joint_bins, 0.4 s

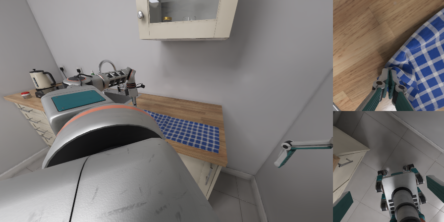R joints 118 5 -87 93 -102 115 -129, 416 44 1132, 0 0 -100, 0 -100 0, 144. L joints 78 114 -82 73 -117 106 -74, 176 877 958, 1 0 -100, 1 -100 0, 2. Torso joints 283. Camera 87 82 1393, 35 78 -51, 91 -41 0

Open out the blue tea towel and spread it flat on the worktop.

129 128 128 128 128 129 128 255 134 121 119 111 130 125 119 56 127
